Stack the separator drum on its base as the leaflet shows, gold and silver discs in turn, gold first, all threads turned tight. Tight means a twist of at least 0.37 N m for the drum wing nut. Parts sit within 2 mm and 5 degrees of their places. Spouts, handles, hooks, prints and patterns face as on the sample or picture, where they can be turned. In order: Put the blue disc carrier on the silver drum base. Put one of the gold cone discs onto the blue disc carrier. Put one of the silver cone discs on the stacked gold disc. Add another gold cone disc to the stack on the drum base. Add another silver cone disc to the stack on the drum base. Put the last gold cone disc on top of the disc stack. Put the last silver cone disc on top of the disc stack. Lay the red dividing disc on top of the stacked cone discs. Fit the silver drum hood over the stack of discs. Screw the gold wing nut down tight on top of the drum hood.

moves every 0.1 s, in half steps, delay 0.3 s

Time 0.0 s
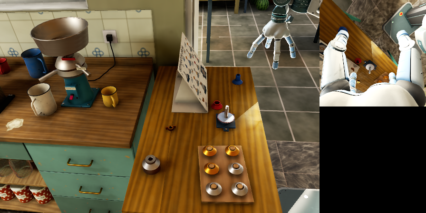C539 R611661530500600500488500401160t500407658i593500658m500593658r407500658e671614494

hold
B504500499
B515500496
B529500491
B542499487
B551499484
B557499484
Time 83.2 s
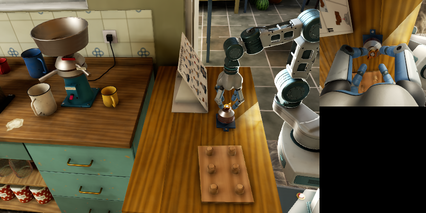C539 R559698497500600499561499421051t500468658i538500658m500538658r462500658e628613495

Ri497500501m500497501r502500501
Rt500501500i498500500m500498500r501500500
R500500500500518500500t500499500i498500500r503500500
R500500500500558500500t500499500r502500500
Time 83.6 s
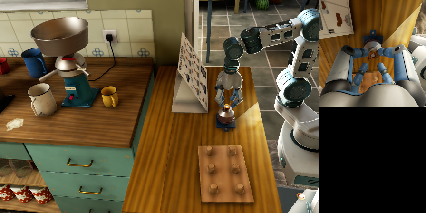C539 R559698498500600500561500421043t500470657i532500657m500532657r468500657e629613496

R500500500500592500500t500499500
R501500498500604500500
R500506500500584500500t500501500
R500518500501544498500
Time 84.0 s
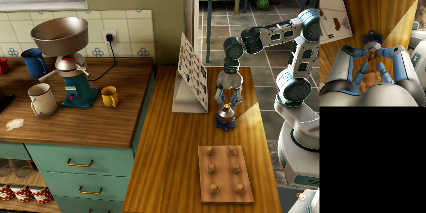C539 R559698498500600500545500411042t500470657i531500657m500530657r469500657e629613495

R500526500
R500522500
R500514500t500511500i489500500m500489500r510500500
R500506500499500502500t500505498i492500497m500493497r507500497
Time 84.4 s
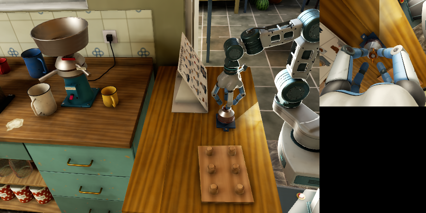C539 R559699498500600500490500401041t500470657i530500658m500530657r470500657e628613495

R500502500t500503500i497500500m500497500r503500500
Rt500504500i495500500m500496500r504500500
R500500500500520500500t500503501i498500501m500498501r502500501
R500500500500564500500t500504501i496500501m500497501r503500501
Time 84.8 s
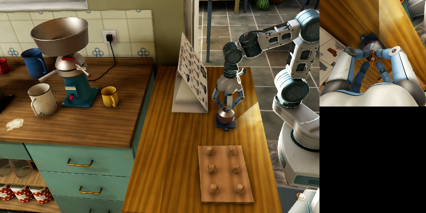C539 R559703498500600500489500401029t500477657i524500657m500524657r475500657e627613495

R500500500500598500500t500501500i499500500m500499500r502500500
R500502500500610500500t500509495i486500493m500486493r513500494
R498502499500590500500t500517490i475500485m500475485r524500486
R498500499500548500500i474500485m500474485r524500486
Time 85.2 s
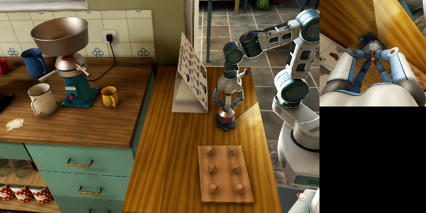C539 R559703498500600500469500405025t500479658i522500658m500523658r478500657e627613494

R497500501500516500500t500517491m500474486
Rt500519489i472500483m500471483r526500484
Rt500520489i471500482m500470482r527500484
R499500502500518500500
